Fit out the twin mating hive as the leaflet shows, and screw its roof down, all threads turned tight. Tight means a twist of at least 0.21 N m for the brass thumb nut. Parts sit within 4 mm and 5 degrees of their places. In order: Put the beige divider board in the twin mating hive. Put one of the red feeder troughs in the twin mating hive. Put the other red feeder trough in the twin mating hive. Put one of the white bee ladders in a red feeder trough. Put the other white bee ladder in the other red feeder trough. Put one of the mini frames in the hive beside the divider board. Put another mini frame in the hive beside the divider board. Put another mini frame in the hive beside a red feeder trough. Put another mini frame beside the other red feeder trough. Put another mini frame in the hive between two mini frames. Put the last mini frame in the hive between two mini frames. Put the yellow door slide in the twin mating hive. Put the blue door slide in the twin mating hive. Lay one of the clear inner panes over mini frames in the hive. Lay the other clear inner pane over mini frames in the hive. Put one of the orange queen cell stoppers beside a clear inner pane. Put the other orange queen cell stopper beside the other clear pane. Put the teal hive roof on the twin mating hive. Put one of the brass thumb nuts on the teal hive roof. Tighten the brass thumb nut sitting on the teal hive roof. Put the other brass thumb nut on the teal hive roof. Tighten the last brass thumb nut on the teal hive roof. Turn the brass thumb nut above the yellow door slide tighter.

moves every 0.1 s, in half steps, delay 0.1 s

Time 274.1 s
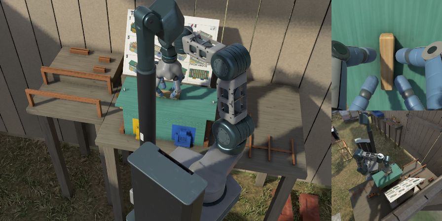C545 R505753532500600500583500556042t500468656i529500655m500529655r470500655e552675478

R501494498t500496502i507500502m500507502r493500502
Rr494500502
Ri507500502
R496498502t500504500i498500501m500498501r503500501
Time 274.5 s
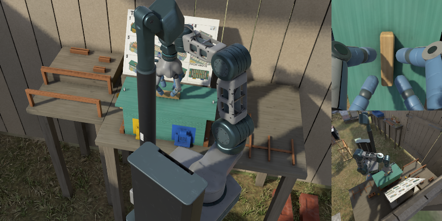C545 R505751532500600500583500556049t500466657i533500657m500533657r466500657e552675478

R476488499500492500500i491500501m500491501
R450476501500484500500i496500500m500496500
R423474503500476500500t500504500i495500500m500495500r505500500
R407478509500468500500t500504501i497500500m500497500r505500500
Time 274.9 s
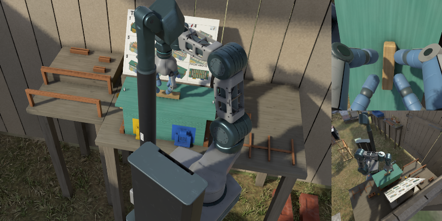C545 R498748532500600500578500562039t500470657i529500657m500529657r470500658e549676479

R398490514500464500500t500504500
R397500522500462500500t500504498i492500497m500492497r508500497
R402506532500460500500t500501499i498500499m500499499r502500499
R405508545502458501500t500500501i501500501m500501501r499500501e416538550
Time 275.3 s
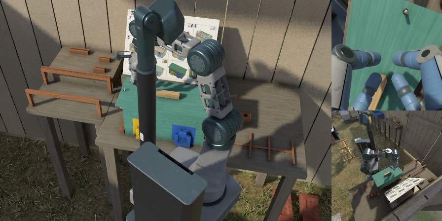C545 R477746536500600499559500581029t500475656i523500656m500523656r477500656e534679488

R411510557502458501500
R420512565502458501500i502500501r498500501
R430514575502460501500
R438518581502462501500
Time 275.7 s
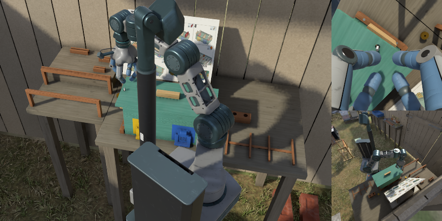C545 R459748549500600500531500595032t500475658i525500658m500526658r475500658e515688500

R452522586502464501500
R463530584502466501500e432570559
R475548571502474501500
R486570557502482501500
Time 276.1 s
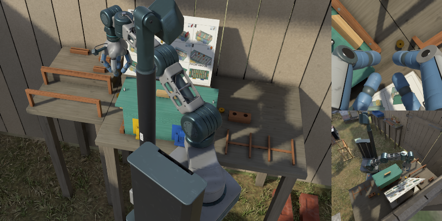C545 R449754566500600500505500600032t500475658i525500657m500526658r475500658e498700513

R491584543502488501500e481532526
R492592534502490501500e487528515
R494596528502492501500e487532518
R499596524500494500500e493540517
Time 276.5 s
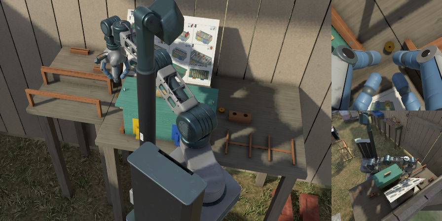C545 R447772575500600500496500600032t500475658i525500657m500526658r475500658e493710519

R499580514
R500558507502498501500
R500530503
hold
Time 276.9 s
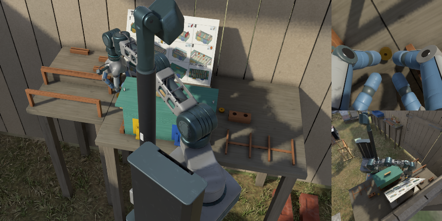C545 R447788578500600500493500600032t500475658i525500657m500526658r475500658e492717522

hold
hold
hold
R500516500500500497500
R500532500
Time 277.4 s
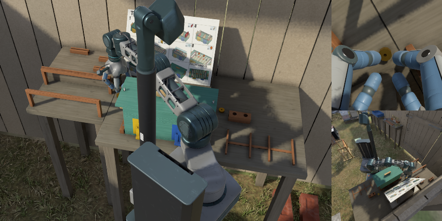C545 R447788578500600500493500600032t500475658i525500657m500526658r475500658e492717522

R498536499498500496500
R503532500498500496500
R503526500499500494500
R504520498
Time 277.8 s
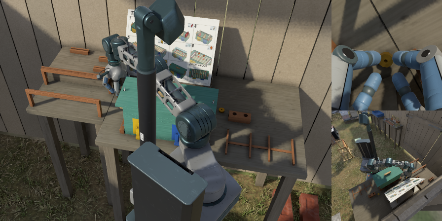C545 R447795578503600498493502600032t500475658i525500657m500526658r475500658e489721522

R502518497500500497500
R504518498
R500518500
R500516500
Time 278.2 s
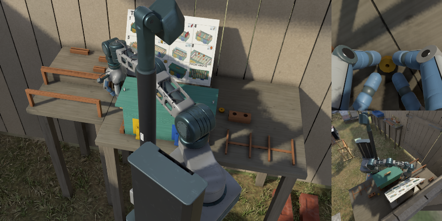C545 R447799577505600498493502600032t500475658i525500657m500526658r475500658e488723522

R499510502502500504500
R497504500502500507500
R499502502502500507500
R499502502501500506500
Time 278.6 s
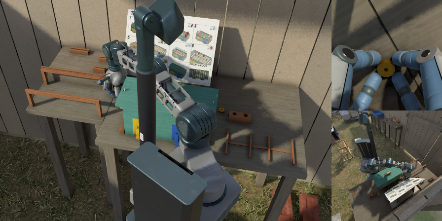C545 R447802578503600499493501600031t500475658i525500657m500525658r475500658e489723523

R497500500m500501500
hold
hold
hold
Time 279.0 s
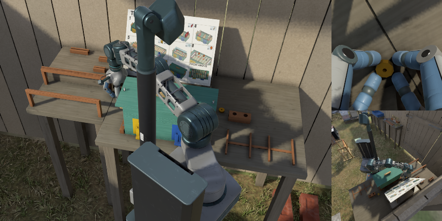C545 R447802578500600500493500600031t500475658i525500657m500525658r474500658e491722523

hold
Rt500505498i494500498m500494498r507500498
Rt500512494i483500492m500483492r518500492
R500500500502500501500m500483492
Rt500509496i486500493r515500493
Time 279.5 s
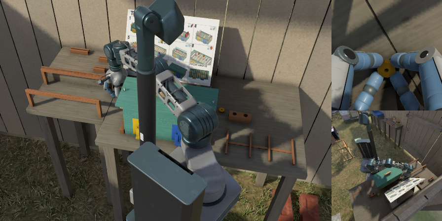C545 R447802578500600500493500600022t500479656i521500656m500520656r479500656e491722523

R501490498t500510496i483500492m500484492r518500491
R500476500t500513494i479500489m500481490r521500488
R500466500m500480490r522500488
R500464500
